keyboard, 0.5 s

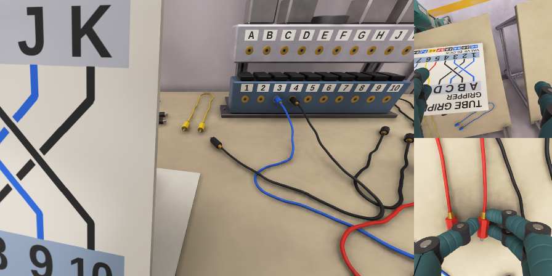R 387 180 142, 0 100 -1, -31 0 95, 7, tips 0 -12 144, 12 11 145, -12 12 146. L -449 -169 70, -1 100 -1, -95 -1 30, 126, tips 0 75 145, 12 -74 147, -12 -74 147. Base. Head 0 36. Camera 200, 0 58 81, 100 0 0

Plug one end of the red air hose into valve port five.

R> a15 r54 w20 i1 q13 x7 thumb 0 -6 3 index 0 4 2 middle 0 4 1
